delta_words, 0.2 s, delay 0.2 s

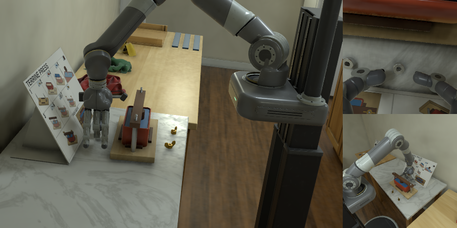R -177 783 1681, 7 100 0, 4 0 -100, 43, tips 0 -35 158, 30 122 159, 0 32 160, -30 125 157. Base. Camera 1654, 4 38 93, 99 -11 0

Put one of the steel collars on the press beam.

R down 4 close 9t500506500i500503497m500496500r500500500
